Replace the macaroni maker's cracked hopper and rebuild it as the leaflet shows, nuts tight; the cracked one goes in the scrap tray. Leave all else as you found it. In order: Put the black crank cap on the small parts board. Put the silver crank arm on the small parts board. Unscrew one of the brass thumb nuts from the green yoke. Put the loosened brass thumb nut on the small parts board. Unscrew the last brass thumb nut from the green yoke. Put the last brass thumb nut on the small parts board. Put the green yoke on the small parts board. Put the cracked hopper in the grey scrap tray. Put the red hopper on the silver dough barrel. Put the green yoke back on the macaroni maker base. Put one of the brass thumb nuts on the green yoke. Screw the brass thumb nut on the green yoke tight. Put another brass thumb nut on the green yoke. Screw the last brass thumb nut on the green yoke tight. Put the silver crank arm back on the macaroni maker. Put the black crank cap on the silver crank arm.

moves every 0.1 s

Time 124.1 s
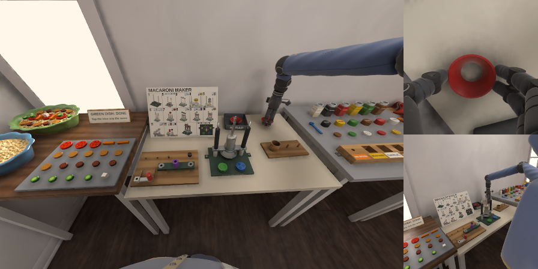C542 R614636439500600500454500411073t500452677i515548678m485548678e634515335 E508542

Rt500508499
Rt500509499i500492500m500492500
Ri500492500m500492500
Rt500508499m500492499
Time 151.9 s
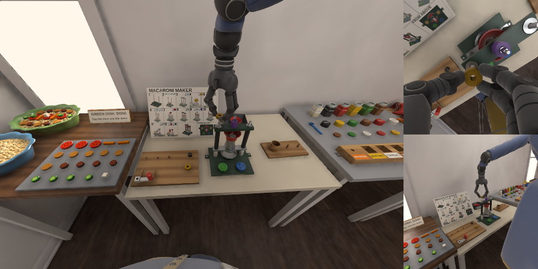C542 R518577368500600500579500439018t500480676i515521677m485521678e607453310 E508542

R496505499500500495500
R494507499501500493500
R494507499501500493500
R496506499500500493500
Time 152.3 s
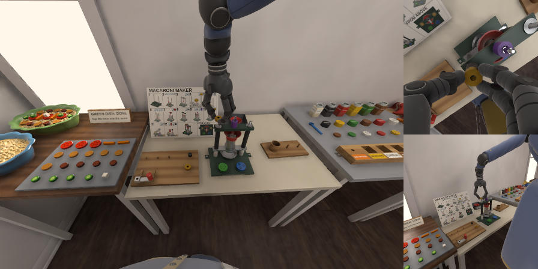C542 R517580368510600500579493439018t500480676i515521677m485521678e597451313 E508542

R497504499500500494500
R498503499
R499502499
R501500499
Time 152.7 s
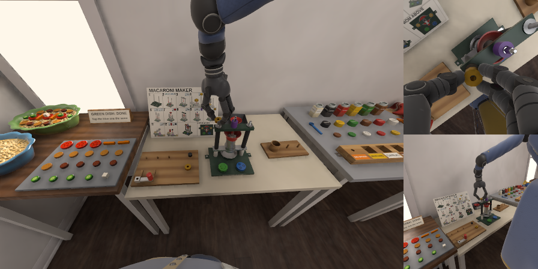C542 R517581368514599500579489439018t500480676i515521677m485520677e592450314 E508542

R501499499
R501500499
R501500499
R501499500500500504500
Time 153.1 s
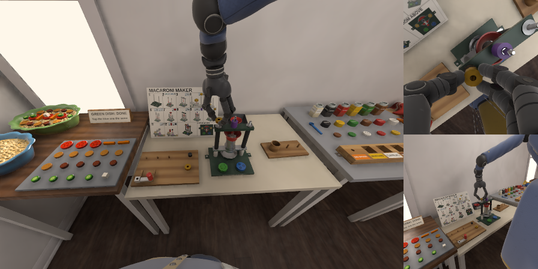C542 R517582368513599500579490439018t500480676i515521677m485520677e593451314 E508542

R502499500500500507500
R503501499500500509500
R501503499500500509500e531514499
R500505499500500506500
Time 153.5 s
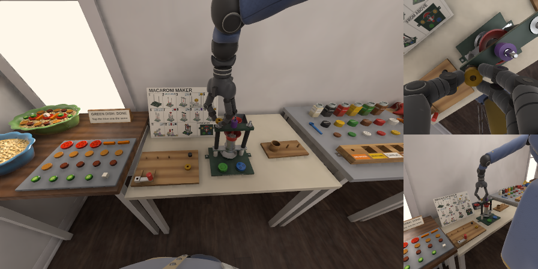C542 R518583368501600500579500439018t500480676i515521677m485520677e605455314 E508542

R498505499
R498505499
R498504500
hold
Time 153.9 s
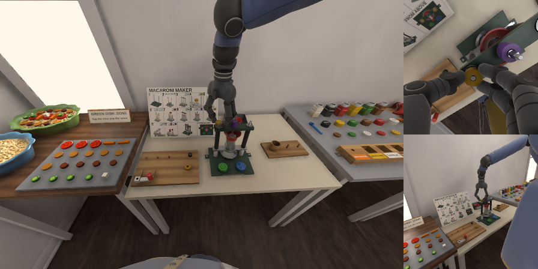C542 R518585368500600500579500439018t500480676i515521677m485520677e607457315 E508542

hold
R499499500500500500500
hold
R499499500500503500500t500516494i500486495
R500499500500521500500t500514495i500487496m500488496
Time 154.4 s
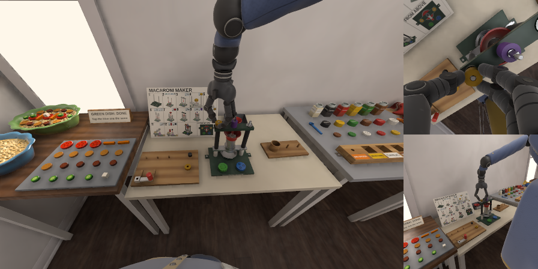C542 R518585368500600500578500438018t500480676i515521677m485520677e607457315 E508542

R500499500500539500500t500512495i500488496m500489496e508509506
R500499500500548500500t500512496i500489497m500490497
R500499499500550500500i500490497m500491497e509511507
R500499499500550500500t500511496
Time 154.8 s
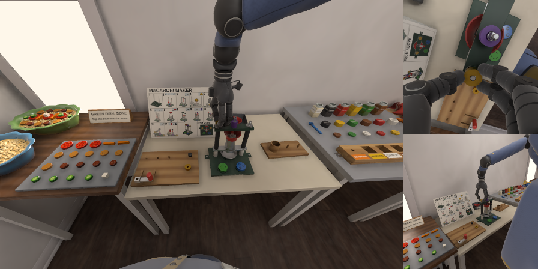C542 R518585368500600500525500403019t500479676i515521677m485520677e610461317 E508542

R500499499500550500500i500491497m500492497e508511506
R500499499500550500500t500511496
R500499498500550500500e507512506
R500500498500550500500
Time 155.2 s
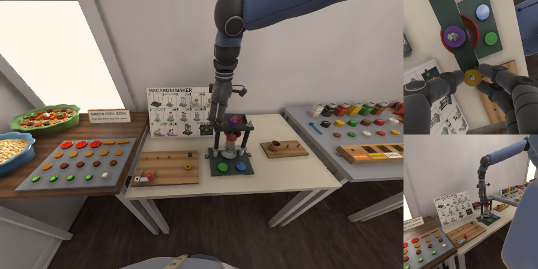C542 R519585368500600500453500412019t500479676i515521677m485520677e612466320 E508542

R499499498500550500500e507511506
R499499498500549500500
R499499498500548500500e505510506
R499500498500548500500
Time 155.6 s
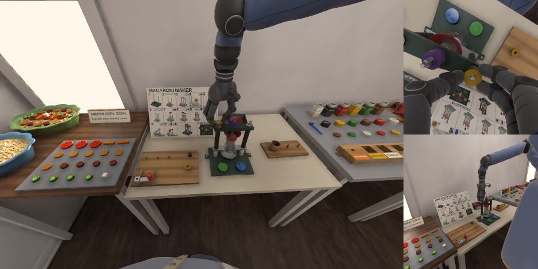C542 R519585367500600500406500465019t500479676i515521677m485520677e615470322 E508542

R498500498500548501500e505510505
R498499498500548501500
R498499498499548500500e505510506
R498499499499548500500
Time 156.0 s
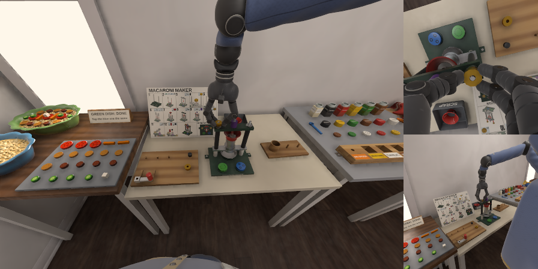C542 R519585367500600500406500535019t500479676i515521677m485520677e616473324 E508542

R497499499500548500500e504510505
R497499499500548501500
R498499499500539501500t500506498i500496499m500496499e504506502
R498498499500520500500t500501500i500499500m500499500e500496498
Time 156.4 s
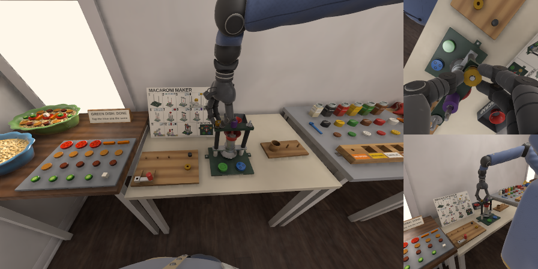C542 R519585367500600500448500585019t500479676i515520677m485520677e617477326 E508542

R498497499500498500500t500499500i500501500m500501500e495484491
R499496500501478500500t500498500i500503500m500503500e495483489
R499495500501465500500t500497500i500504500m500504500e497487491
R499496500500459500500t500497500i500504500m500504500e498492494
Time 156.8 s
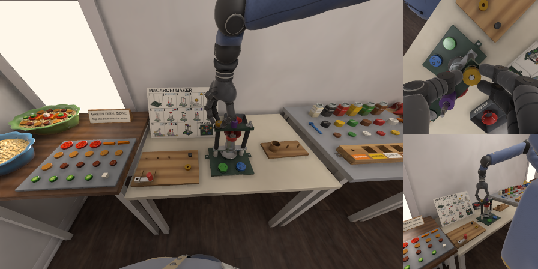C542 R519585367500600500429500570026t500475677i515523678m485523678e615470322 E508542

R500498500500455500500t500498499i500502500e498493495
R500499500501453500500m500501500
R499499500501452499500t500498500i500501500m500501500e497493496
R499499500500452499500
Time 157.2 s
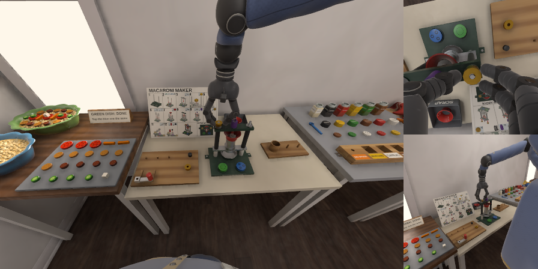C542 R519584367500600500400500510030t500473676i515525678m485525678e614466320 E508542

R498499500500453500500m500501500
R499499500500454500500i500501500
R499498500501455500500
R498498500501454500500m500501500
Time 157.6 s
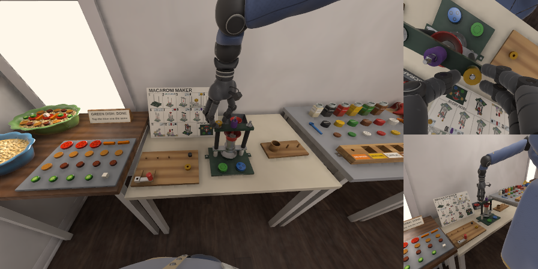C542 R519584367500600500417500444032t500472677i515526678m485526678e612464318 E508542

R498499500501452499500
R498499500500451499500e493491495
R497499499500450500500
R497498499501450500500e494490494
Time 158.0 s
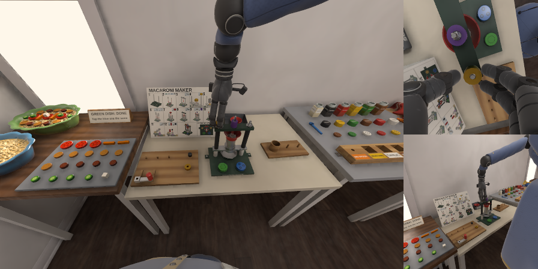C542 R518584368500600500475499403032t500472677i515526678m485527678e610461316 E508542

R498500499501450500500
R498501499500450500500e492491495
R498502499500450499500t500506500i500496500m500496500
R498501499501450500500
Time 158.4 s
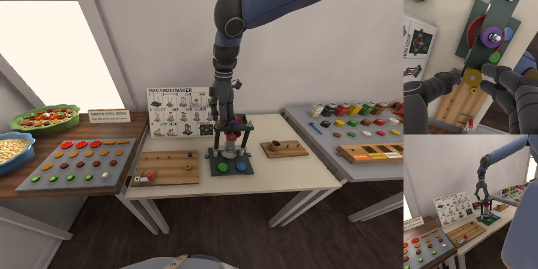C542 R518585368500600499547499412031t500473677i515526678m485526678e606456314 E508542

R498501498501455500500i500496500m500496500e495493495
R499500499501473500500t500504500i500496500m500496500
R499499499500495500500t500501499i500495500m500501500
R499499499500522500500t500504498i500498499m500498499
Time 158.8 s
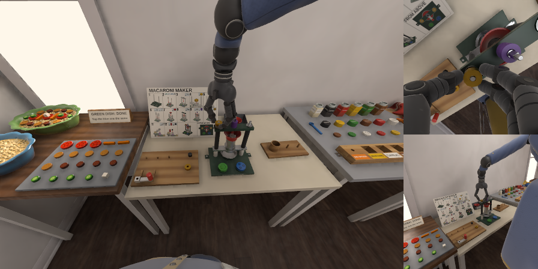C542 R518586368500600500578500438024t500477677i515523678m485523678e604454313 E508542

R500499500500541500500t500509497i500495498m500495498e508511507
R500500500500549500500t500513495i500493497m500491497
R499499499500550500500t500511496m500491497e508512508
R499499498499550500500i500493498m500491498
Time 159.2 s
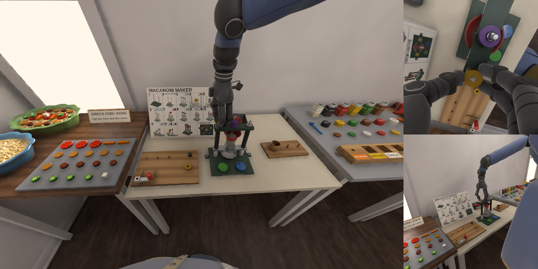C542 R518586368500600500523500403019t500480676i515521677m485522677e608458315 E508542

R499498498499550500500e508511507
R499499498500550500500
R499499498500550500500e508511507
R499499498500550500500
